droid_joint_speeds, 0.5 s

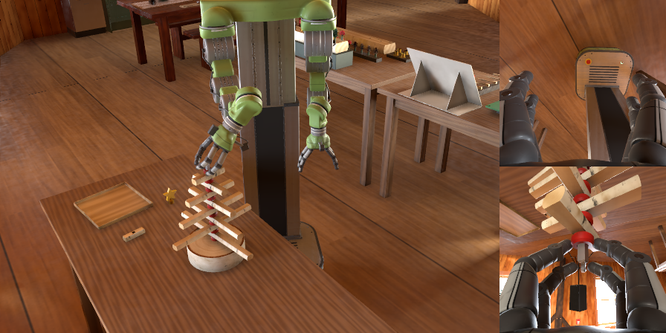R joints -10 38 38 45 78 146 99, 663 -262 349, 13 -63 -77, 98 21 0, 25, tips 18 -20 146, 18 21 147, -18 14 145, -18 -16 145. L joints -8 -47 33 124 124 142 -137, 252 173 90, 0 0 -100, 0 -100 0, 126, tips 18 74 147, 18 -74 147, -18 -74 147, -18 74 147. Torso joints 732. Base. Camera 2102 -140 1131, -88 2 -48, 5 100 -6

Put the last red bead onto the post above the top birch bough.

[0.00, 0.00, -0.01, 0.00, 0.01, -0.01, 0.01, 0.77, 0.000, -0.010, 0.003, -0.002, 0.011, 0.001, 0.000, 0.001, -0.001, 0.000, -0.001, -0.001, 0.00, 0.00, 0.00, 0.00, 0.00, 0.00, 0.00, 0.00, 0.000, 0.000, 0.000, 0.000, 0.000, 0.000, 0.000, 0.000, 0.000, 0.000, 0.000, 0.000, 0.000, 0.000, 0.000, 0.000]
